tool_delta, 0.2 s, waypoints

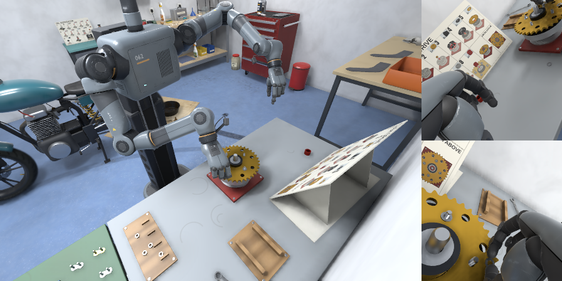R 4 571 463, 0 100 -1, 37 -1 -93, 2, tips 17 32 107, 25 57 109, 6 44 71, -13 40 63. L 271 485 856, 0 100 0, -18 0 98, 36, tips 17 -10 124, 27 -82 125, 6 -44 75, -13 -40 67. Base. Camera 668, -4 66 75, 100 6 0

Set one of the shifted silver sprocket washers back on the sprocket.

R500500501500500500498t500504499i500495498m500500497r500500497 L500500500500500500499t500500500i500500500m500500500r500500500 B500500500
